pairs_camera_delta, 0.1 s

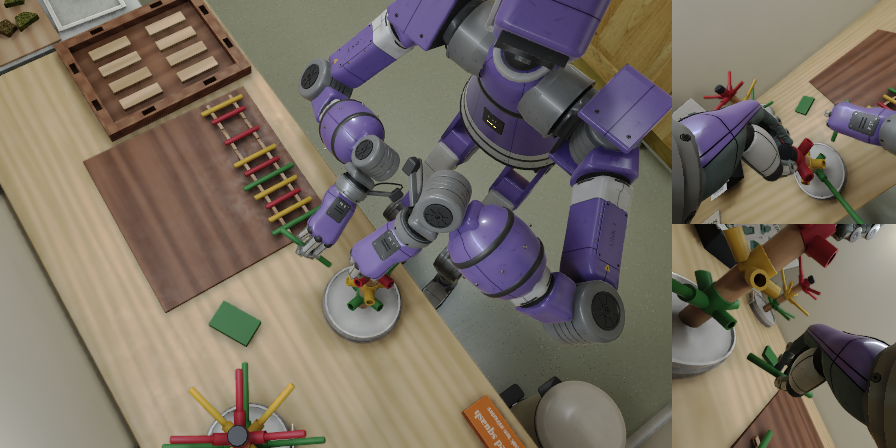R -55 44 1246, -55 44 71, -32 67 -66, 6, tips 15 37 124, 24 58 125, 5 58 125, -10 43 56. L 65 63 1074, 6 30 95, 88 -47 9, 23, tips 16 -24 124, 24 -61 125, 7 -64 125, -10 -43 55. Base. Camera 1266, 6 -40 -92

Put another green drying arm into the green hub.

R: position x=+29 y=+4 z=-5 rotation rx=-5.8 ry=+1.4 rz=+5.7 grip=-6 thumb thumb_x=+3 thumb_y=+25 thumb_z=-11 index index_x=-3 index_y=-13 index_z=-5 middle middle_x=+0 middle_y=-12 middle_z=-6 ring ring_x=+0 ring_y=-1 ring_z=+1 | L: position x=+0 y=+2 z=+5 rotation rx=+0.3 ry=+0.6 rz=-0.3 grip=-15 thumb thumb_x=+3 thumb_y=-29 thumb_z=-10 index index_x=-3 index_y=+12 index_z=-4 middle middle_x=-1 middle_y=+11 middle_z=-4 ring ring_x=+0 ring_y=+0 ring_z=+0 | base forward=+0 left=+0 turn_left=+0.0
